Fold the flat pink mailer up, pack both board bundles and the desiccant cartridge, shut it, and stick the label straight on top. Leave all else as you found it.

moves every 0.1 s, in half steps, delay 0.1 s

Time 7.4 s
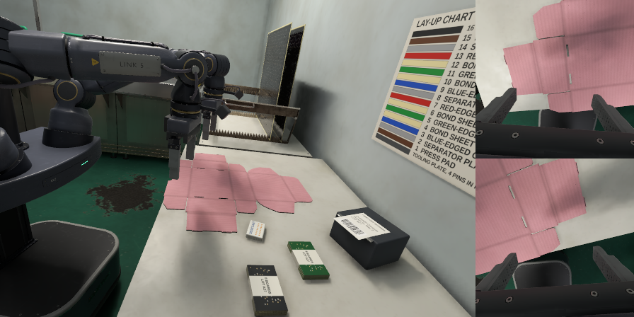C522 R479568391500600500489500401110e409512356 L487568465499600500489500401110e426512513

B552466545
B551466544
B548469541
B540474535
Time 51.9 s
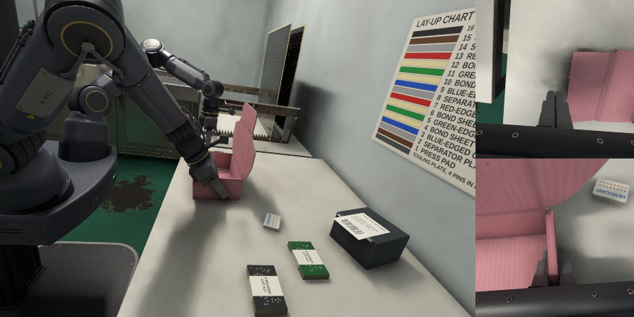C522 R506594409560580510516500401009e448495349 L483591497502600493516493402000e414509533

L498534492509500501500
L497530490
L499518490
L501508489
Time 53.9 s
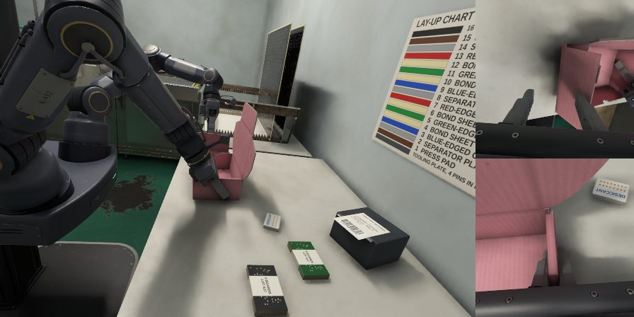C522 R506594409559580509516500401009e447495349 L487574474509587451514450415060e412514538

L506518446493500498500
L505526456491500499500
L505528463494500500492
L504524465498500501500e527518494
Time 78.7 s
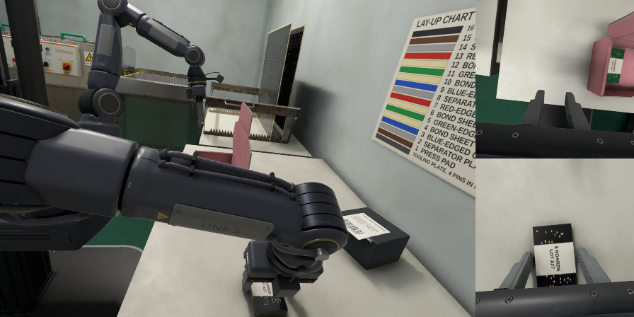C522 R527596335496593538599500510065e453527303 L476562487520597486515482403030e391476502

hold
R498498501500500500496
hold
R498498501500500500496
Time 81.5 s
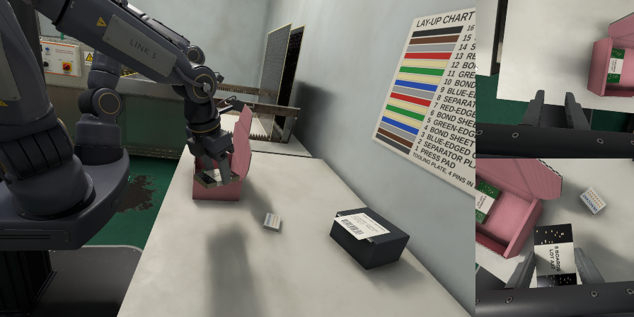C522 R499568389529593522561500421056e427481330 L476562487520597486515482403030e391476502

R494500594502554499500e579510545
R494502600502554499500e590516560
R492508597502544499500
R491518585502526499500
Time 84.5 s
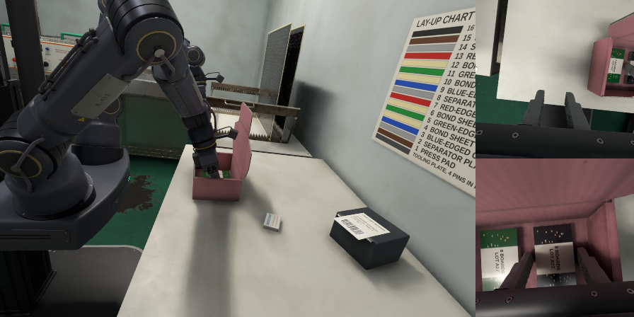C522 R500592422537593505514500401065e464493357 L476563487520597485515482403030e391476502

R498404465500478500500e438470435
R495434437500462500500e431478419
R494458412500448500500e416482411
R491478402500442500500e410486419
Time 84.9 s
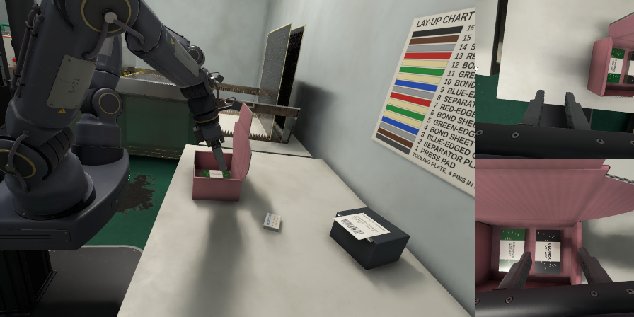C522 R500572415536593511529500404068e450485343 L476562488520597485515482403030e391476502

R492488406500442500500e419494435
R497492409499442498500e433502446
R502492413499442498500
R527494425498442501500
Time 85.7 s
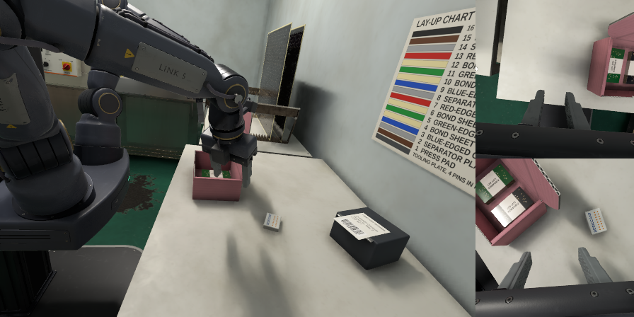C522 R510568384516592535590501456068e440495317 L476562487520597486515482403030e391476502

R598528513497476499500
R579546511499484498500
R550560507499492498500e555556510
R524550503
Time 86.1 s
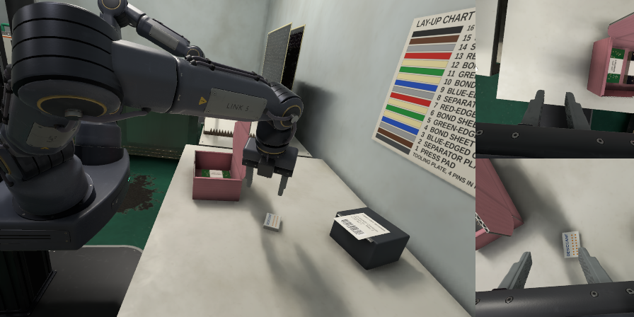C522 R530574386510593537596501472068e460509320 L476562487520597486515482403030e391476502

R507522502
hold
hold
R500502500
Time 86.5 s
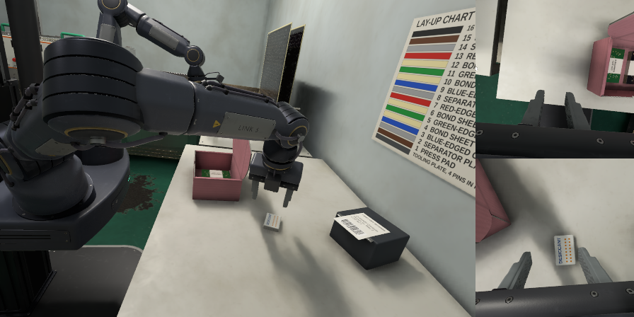C522 R533580386510593536596500473068e464514321 L476562487520597486515482403030e391476502

R512522498
R522544497
R521554500
R513554502
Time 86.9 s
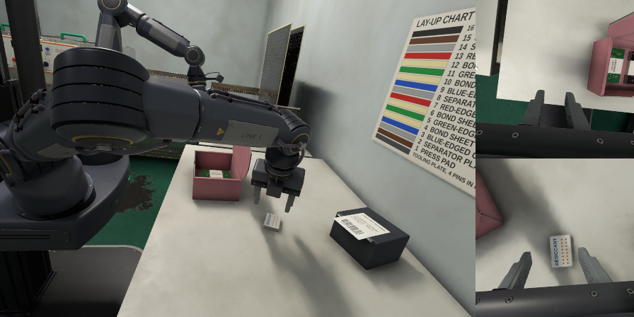C522 R536585386510593536596500473068e466517321 L476562487520597486515482403030e391476502

R507544502
R503534503
R499516503
hold
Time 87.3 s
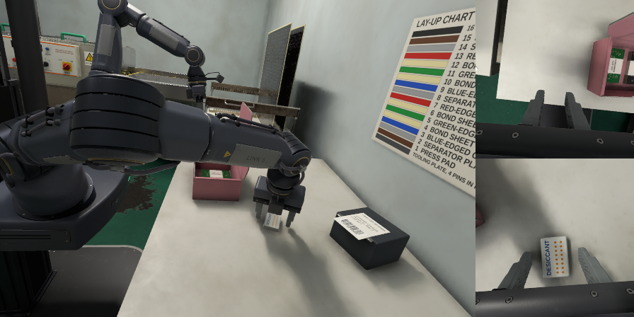C522 R538595387510593536596500473068e470522322 L476562487520597486515482403030e391476502

hold
R500498500500502500496
hold
hold
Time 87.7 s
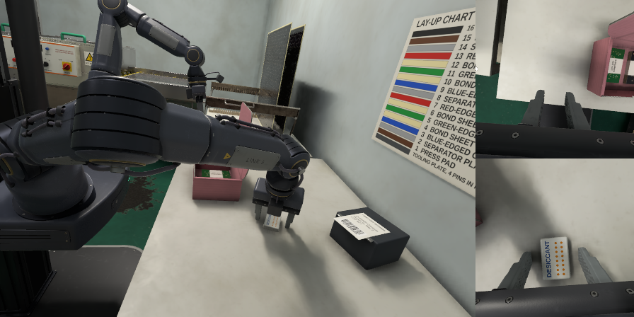C522 R538596387510593536596500472068e470522322 L476562487520597486515482403030e391476502

hold
R498498501500498500496
hold
R498498501500500500496
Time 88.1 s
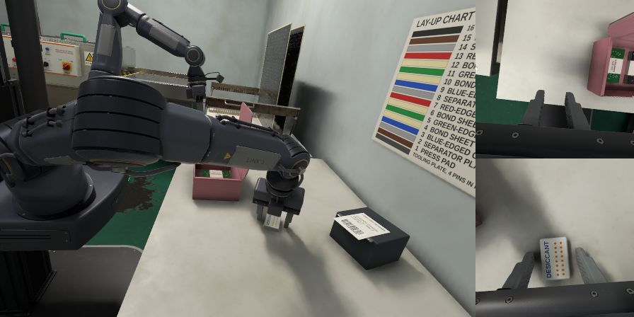C522 R538596387510593536596500473060e470522322 L476562487520597486515482403030e391476502

hold
R497498499500500500496
hold
R498498501500500500496
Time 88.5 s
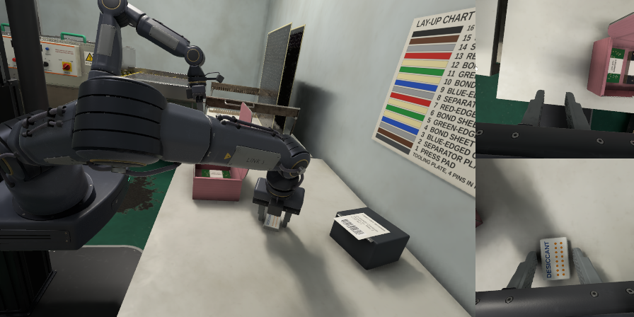C522 R538596387510593536596500473052e470522322 L476562487520597486515482403030e391476502

hold
R500498500500500500496
hold
R498498501499500498496
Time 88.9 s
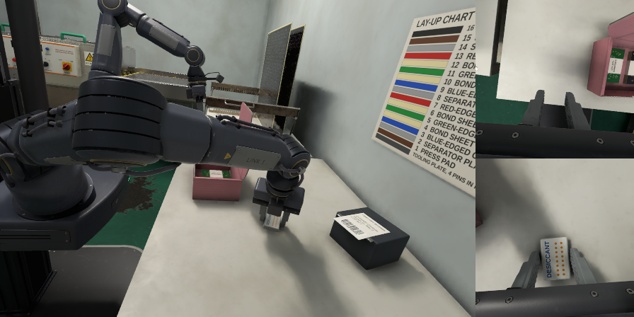C522 R538596387510593536596500473044e470522322 L476562487520597486515482403030e391476502

hold
R497498499500500500496
hold
hold
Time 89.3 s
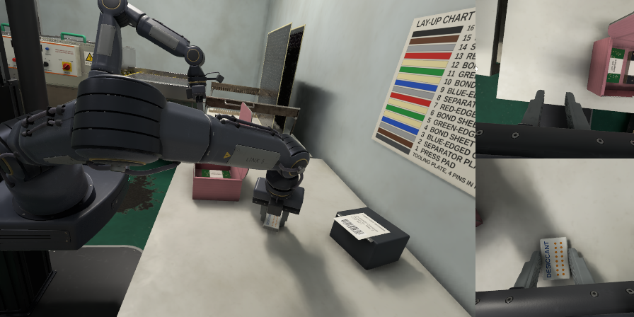C522 R538596387510593536596500473040e470522322 L476562487520597486515482403030e391476502

hold
R494468500e493490498
R487436498e484474497
R474416498e471456494
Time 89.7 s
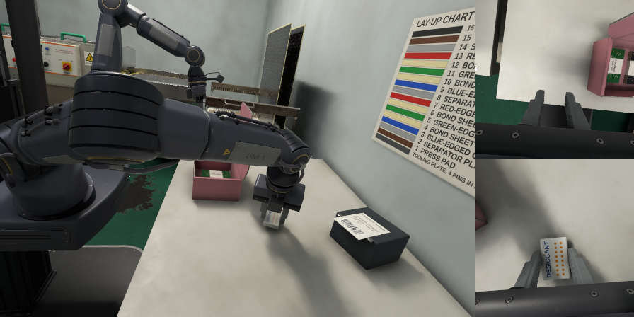C522 R537592387510593536596500473039e469521322 L476562487520597486515482403030e391476502

R463410497500502500500e462448493
R448416493500506500500
R432428492500508500500
R415448489500514500500
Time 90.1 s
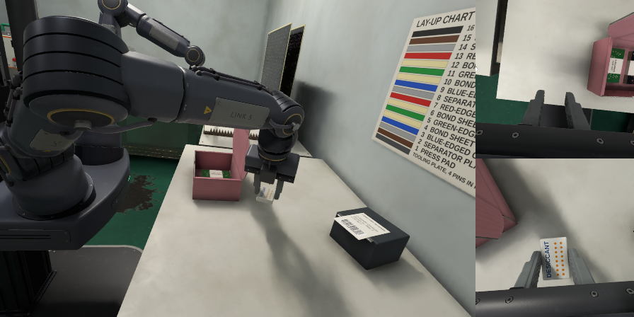C522 R529574386512593536595499470039e461510320 L476562487520597486515482403030e391476502

R407470489501520502500
R403484490501526502500e405436496
R403492497500532500500e401434512
R417498517500542500500e417432536
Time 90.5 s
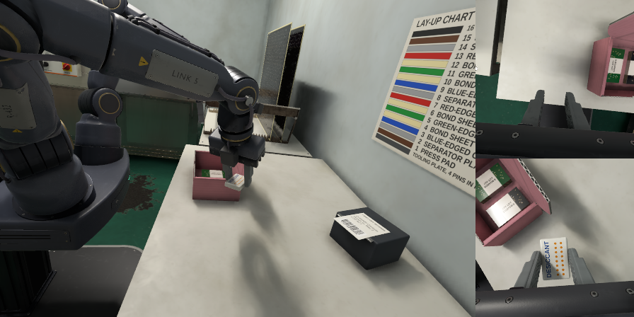C522 R509568383518593533589499454039e441495318 L476562487520597486515482403030e391476502

R437500539501552502500
R464500559501556502500
R485500572500558500500
R497498578500560500500
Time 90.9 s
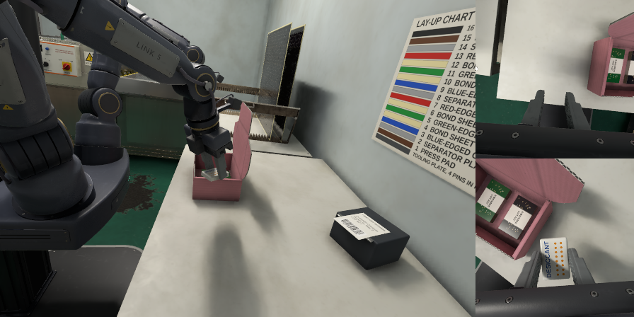C522 R498568393528593524565500424039e429483328 L476562487520597486515482403030e391476502

R501500577502560499500
R501504585502562499500
R498508589502556499500e587518569
R496514581500538500500
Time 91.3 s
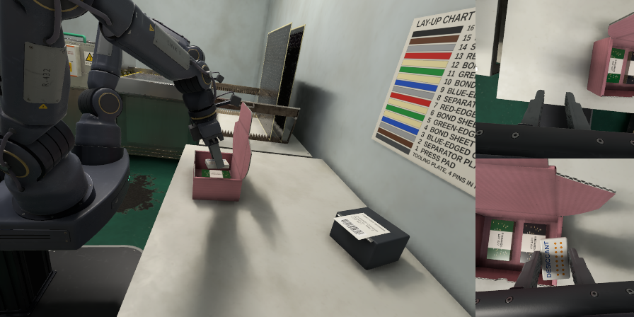C522 R498569410536593509527500404039e442482339 L476562487520597486515482403030e391476502

R493520565502520499500
R492514536
R495504512
hold
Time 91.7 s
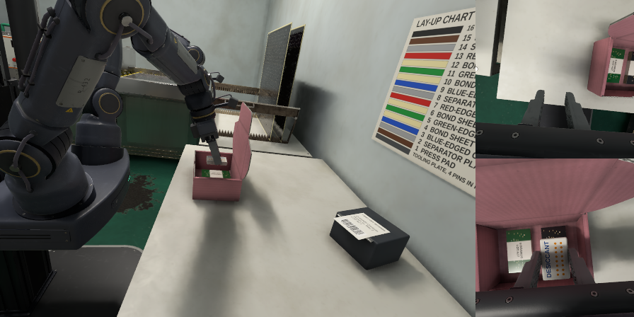C522 R497573422537593505513500401039e454486351 L476562487520597485515482403030e391476502

R497498499500500500500
hold
R500502500
R511528501
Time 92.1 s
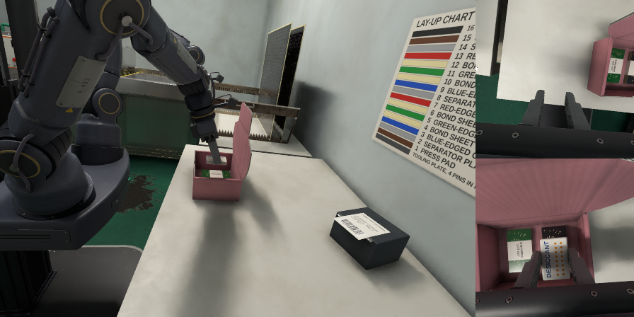C522 R497573422537593505513500401039e454486351 L476562487520597485515482403030e391476502

R520554502
R515568502
R504566499
R497556499e529524512
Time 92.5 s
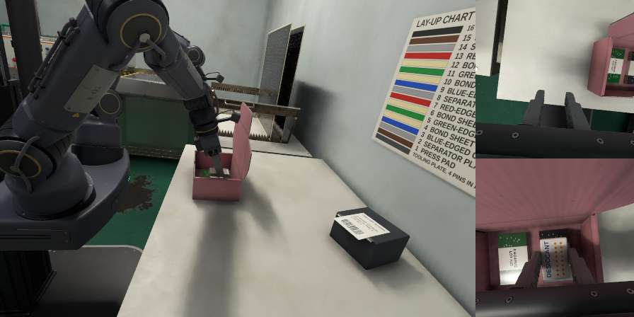C522 R500584422537593505513500401039e460490354 L476562487520597485515482403030e391476502

R497542499500500500510
R499520498500500500509
hold
hold
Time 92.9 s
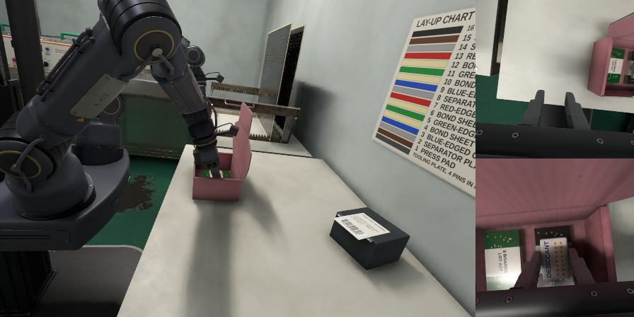C522 R500592422537593505513500401039e464493356 L476562487520597485515482403030e391477502

hold
hold
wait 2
R498460501
R498420501
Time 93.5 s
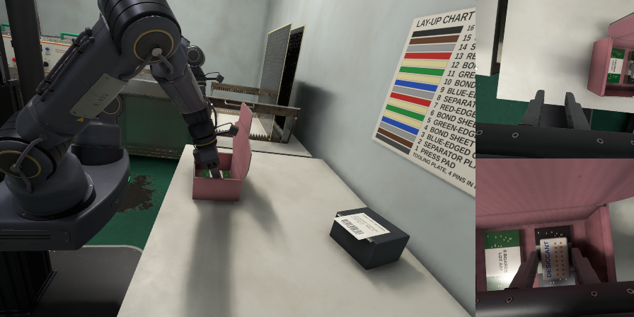C522 R500591422537593505514500401048e464493356 L476562487520597485515482403030e391477502

R497402499
R499410498
R499444498
R497480499
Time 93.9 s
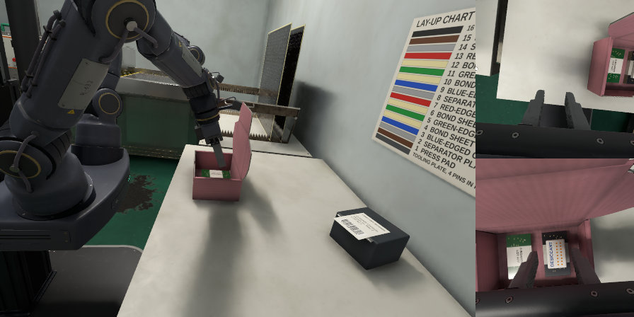C522 R500572422537593505514500401048e455487352 L475562487520597485515482403030e391477502

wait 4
R499500498
hold
hold
hold
B497497500
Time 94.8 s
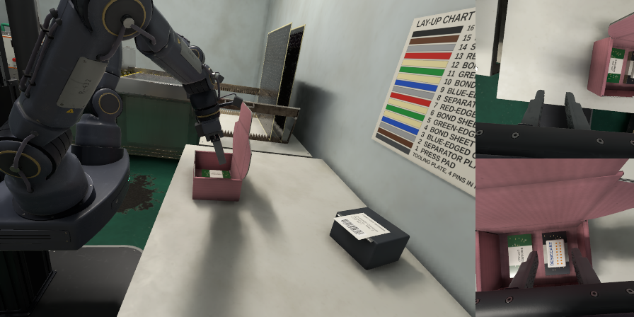C522 R500572422537593505514500401048e454486351 L476562487520597485515482403030e391477502

B489488498
B478476496
B469467495
B466464494
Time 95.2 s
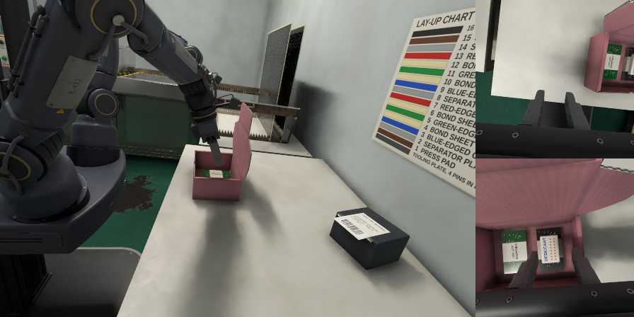C522 R497572416537593504513500401048e450486345 L473563482520597485514482403030e388476496

R500500500 B469467495
B477475496
B488487498
hold
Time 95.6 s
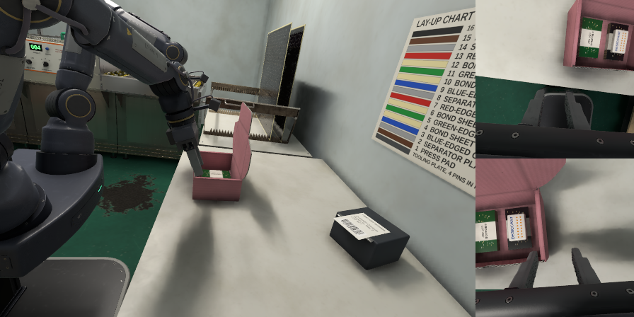C522 R486572398537593504512500401048e439486329 L462562464520597485513483402030e379477481

hold
hold
hold
R472480469 L513492500501516496515
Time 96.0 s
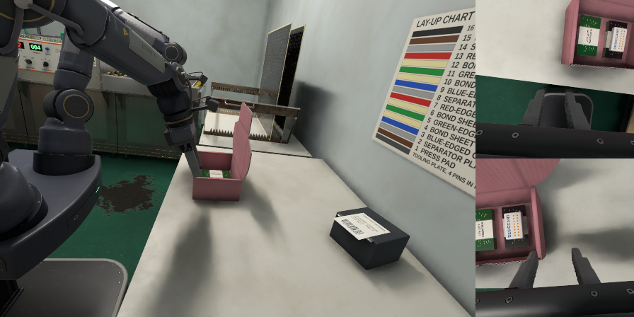C522 R486572398537593504511500401048e438486328 L462563464520597485513482402030e378477480

R449462443500498500496 L533488504500532492500
R445448431501490496500 L540484506500538492500
R458444440500478494500 L540484506500538492500
R491444465501462489500 L539484505499538490500
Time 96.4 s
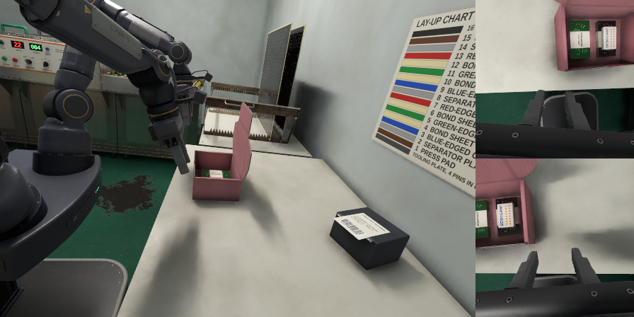C522 R478565388538592506514500401048e424480320 L468561465521596481494482402030e382479484

R525450492502450487500 L539486505497538490500
R545456511503444484496 L540486506500538492500
R550458520503442482500 L538486507500538492500
R551460524502442480496 L537484505500538492500
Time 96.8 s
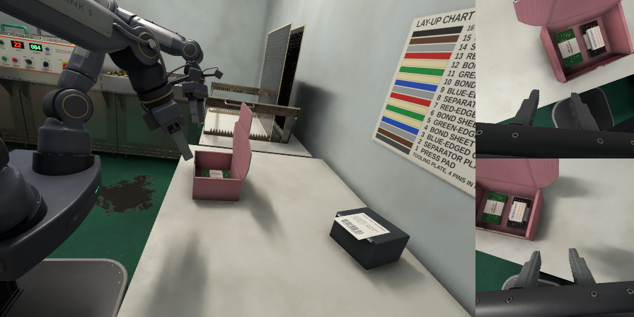C522 R481554385542588521547499412040e410478315 L477558466520594474465482408045e389484491

R551460524502442480500e540524473 L537484505499538490500
R551460524503442482496 L537486505499538490500
R551462522503442482500 L537486505500538492500
R551462522502442480496 L539484505500538492500e548540525
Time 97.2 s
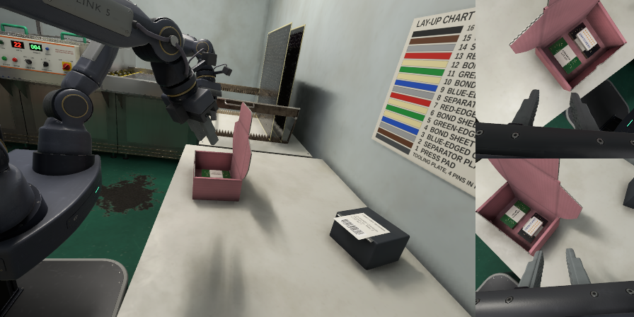C522 R492546390540582541579492439032e417482309 L485555468518593468439485422045e397490497

R549462522502442480500 L537484505499538490500
R548460525503442482496 L535486506497536490500
R551460528503442482500 L537486505500538492500
R557462537501446483496 L538486507500538492500
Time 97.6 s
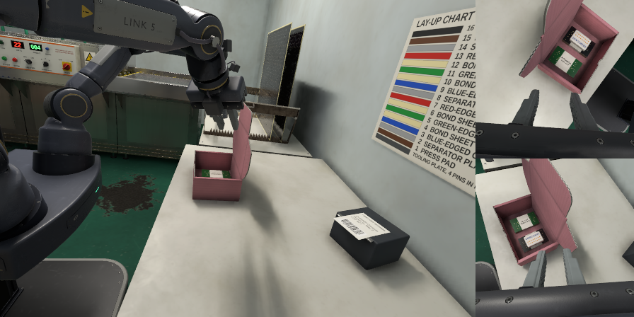C522 R503538396529576558595481477024e434494304 L493551469514591462419489443045e407498501

R562468550501450483500 L535484506500538492500
R561478567503466489496 L536486508499536490500
R557488576502482493500 L535486506499536490500
R548494573501494496496 L531486507500534492500
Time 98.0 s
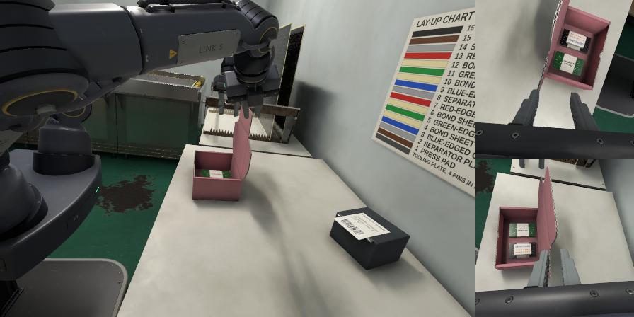C522 R517531406515573567595471510016e453507314 L502549470509591458406494468045e419505500

R537496558499500498500 L526488504500530494500
R520496531499502498497 L515492502499518496500
R505498511
R497496499502502499497
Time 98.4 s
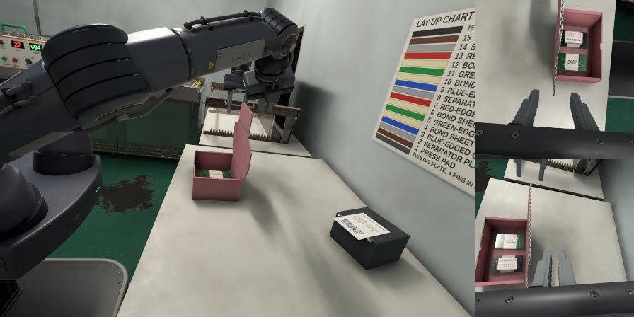C522 R525531419513573567594470514009e461510329 L508547472503590456401498489045e429511496

Re506510500
R499498498500500500497
hold
hold
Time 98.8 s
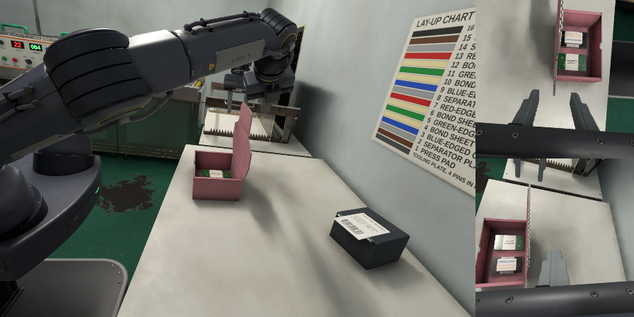C522 R525531419514573567594470513000e461511329 L508547472504590456401498489045e429511496

hold
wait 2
L499498496
hold
hold
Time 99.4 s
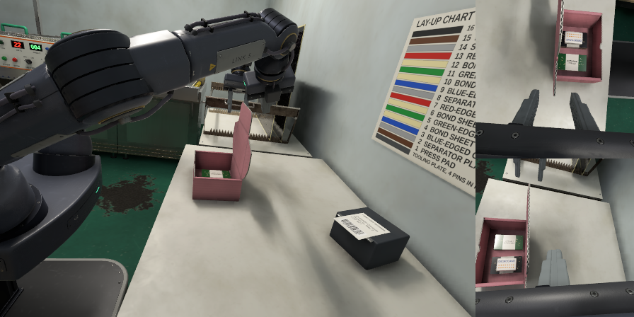C522 R525531419514573567594470513000e461511329 L508546472504590456401498489045e429511496

hold
R496504520 L499526490500498500495
R492510542 L500550479
R491514553 L499554477
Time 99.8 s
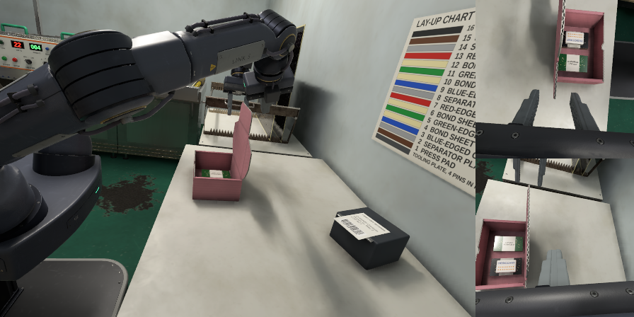C522 R525532422514573567595470513000e462511330 L508550470504590456401498488043e429511497

R491512551 L498542480500498500495
R491512551 L498522488
R491514551 L499506496502500499495
R491514551
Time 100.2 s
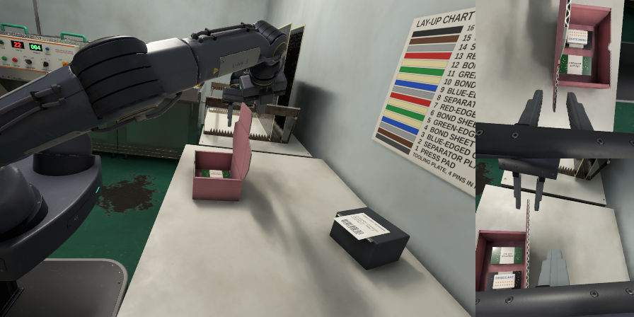C522 R523535433514573567595470513000e463512337 L508558467504590456401498487030e428513499

R491512547
R494506529
R497500509
hold
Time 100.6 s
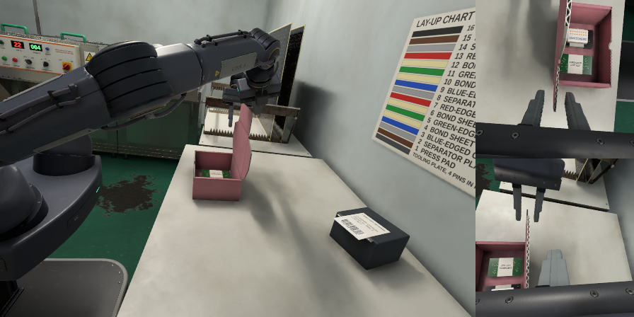C522 R522537442514573567594470513000e464513344 L508558467504590457401498487030e428513498

L497498497500500500495
hold
R497498499
hold
L500498500500500500495
hold
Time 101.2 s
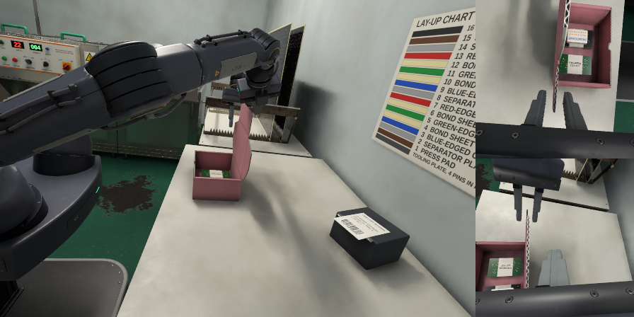C522 R522537442514573567594470513000e464513344 L508558467504590457401498487025e428513499

L497498499500500500495
hold
L497498499500500500495
hold
